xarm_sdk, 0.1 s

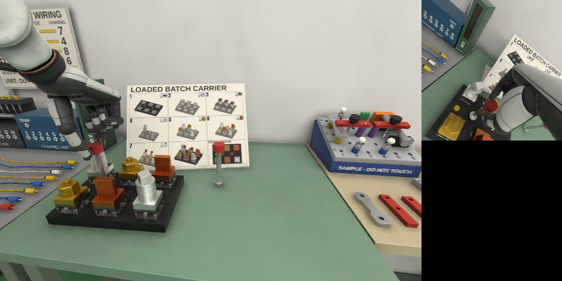R 545 -77 982, 2 -1 -100, 100 5 2, 17, tips 21 41 176, 22 96 178, 9 63 99, -14 58 88, -31 58 79. Base. Camera 160 -420 1180, 91 13 -40, 14 -99 -1
arm.set_servo_cartesian([544.8, -77.2, 982.3, 178.7, 0.5, 92.6])
arm.set_gripper_position(104)
arm.move_thumb(20.8, 41.3, 176.2)
arm.move_index(21.9, 95.5, 177.8)
arm.move_middle(9.4, 63.0, 99.3)
arm.move_ring(-13.7, 58.5, 88.0)
arm.move_little(-30.6, 58.2, 79.3)
base.move(0.0, 0.0, 0.0)

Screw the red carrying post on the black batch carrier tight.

arm.set_servo_cartesian([544.8, -77.3, 982.2, 178.8, 0.5, 92.6])
arm.set_gripper_position(84)
arm.move_thumb(6.0, 45.0, 176.2)
arm.move_index(36.3, 91.9, 177.8)
arm.move_middle(9.4, 62.9, 98.9)
arm.move_ring(-13.8, 58.4, 87.7)
arm.move_little(-30.1, 58.2, 78.8)
